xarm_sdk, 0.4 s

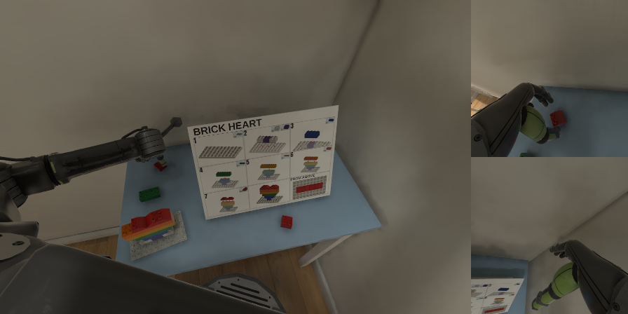R 585 -109 551, -1 0 -100, 100 0 -1, 96, tips 15 -12 123, 21 106 124, 4 106 125, -13 107 122, -28 104 102. L 448 398 52, 10 -4 -99, -38 -92 0, 50, tips 15 -14 124, 24 -79 126, 6 -79 125, -10 -40 66, -21 -39 60. Base. Camera 96 20 653, 58 15 -80, 25 -97 0
right.set_servo_cartesian([585.4, -109.1, 550.6, -179.7, 0.2, 90.0])
right.set_gripper_position(850)
right.move_thumb(14.9, -12.0, 123.1)
right.move_index(21.1, 105.6, 124.2)
right.move_middle(3.9, 106.2, 125.3)
right.move_ring(-12.5, 106.7, 121.6)
right.move_little(-28.1, 104.4, 102.2)
left.set_servo_cartesian([448.2, 398.4, 51.6, -179.9, -6.3, -22.6])
left.set_gripper_position(443)
left.move_thumb(14.9, -14.2, 124.1)
left.move_index(23.7, -79.1, 125.7)
left.move_middle(6.0, -79.3, 125.3)
left.move_ring(-9.7, -40.5, 65.8)
left.move_little(-21.0, -39.2, 59.9)
base.move(0.0, 0.0, 0.0)

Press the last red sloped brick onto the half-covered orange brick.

right.set_servo_cartesian([585.3, -109.0, 550.6, -179.6, 0.2, 90.0])
left.set_servo_cartesian([446.2, 397.9, 40.9, -179.9, -6.1, -22.6])
left.set_gripper_position(434)
left.move_thumb(15.0, -14.3, 124.1)
left.move_index(23.7, -78.1, 125.7)
left.move_middle(6.0, -79.2, 125.3)
left.move_little(-21.7, -39.1, 59.2)
base.move(0.0, -0.1, 0.0)
